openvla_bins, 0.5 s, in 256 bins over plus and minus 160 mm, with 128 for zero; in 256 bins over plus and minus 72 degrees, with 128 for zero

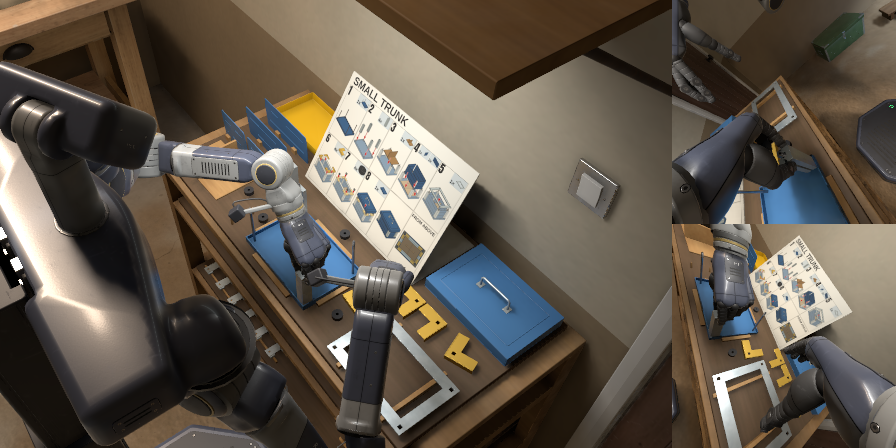R 75 146 1199, 0 65 76, 24 -74 63, 96, tips 15 -12 123, 21 106 124, 4 106 125, -13 107 122, -28 104 102. L -66 106 1365, 2 65 76, -57 -62 54, 8, tips 16 -30 124, 16 -62 125, 7 -45 63, -10 -43 56, -22 -42 51. Base. Camera 1222, 0 -65 -76

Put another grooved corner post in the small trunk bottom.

128 128 128 128 128 128 255 128 128 128 128 128 128 128 128 128 128 128 128 128 128 128 128 131 133 128 128 128 0 126 134 132 127 122 132 128 128 128 128 128 128 128 128 128 128 128 128
